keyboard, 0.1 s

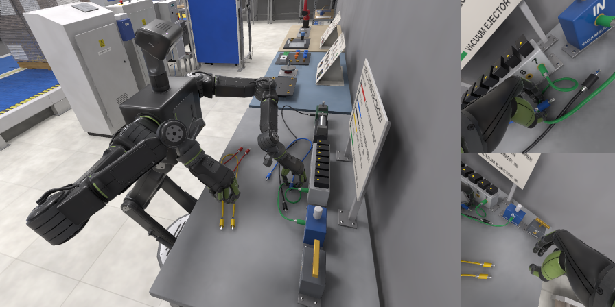R -59 503 462, 0 100 0, 93 0 -37, 24, tips 16 27 124, 24 66 125, 6 66 125, -10 40 66, -21 39 59. L 197 732 718, 1 100 1, -95 0 32, 24, tips 15 -27 124, 24 -66 125, 6 -65 125, -10 -41 66, -21 -39 59. Base. Camera 749, -5 61 79, 100 8 0

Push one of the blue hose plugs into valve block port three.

R> x1 L> z3 middle 0 -1 1
